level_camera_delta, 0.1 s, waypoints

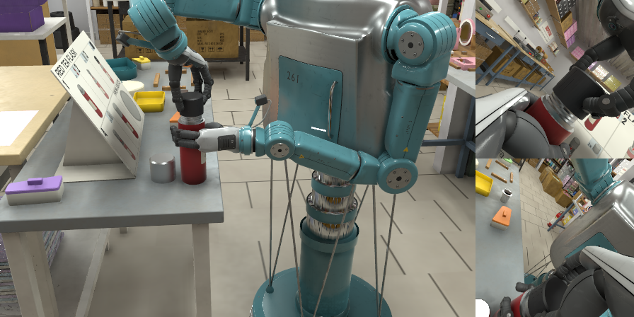R -104 346 1006, 1 100 0, 59 -1 81, 44, tips 15 16 124, 21 75 125, 3 76 125. L -126 418 1028, -78 1 62, 62 0 78, 18, tips 15 -32 123, 21 -71 123, 4 -59 123. Base. Camera 537, 0 43 90, 100 0 0

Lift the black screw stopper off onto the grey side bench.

R499482501500499502486t502534491i499478494m501487496 L500501501500501498485t501478493i499506500m500509497 B500500500
